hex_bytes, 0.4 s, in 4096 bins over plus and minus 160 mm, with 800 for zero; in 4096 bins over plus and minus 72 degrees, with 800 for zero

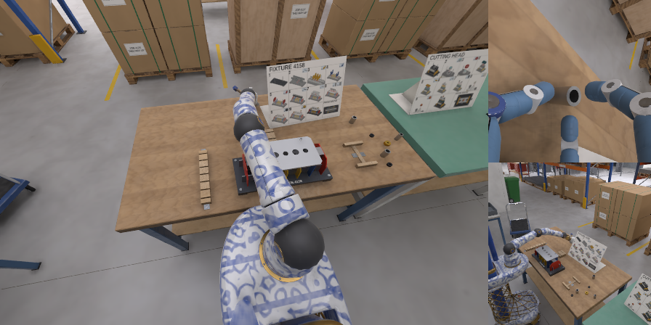R 38 674 891, 8 63 77, 89 -39 23, 34, tips 0 -25 146, 22 13 147, -22 12 147. Base. Camera 714, 0 83 55, 100 0 0

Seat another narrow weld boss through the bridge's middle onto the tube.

7CF7D78C38027F7801C1F800800800800800800800800800800800800
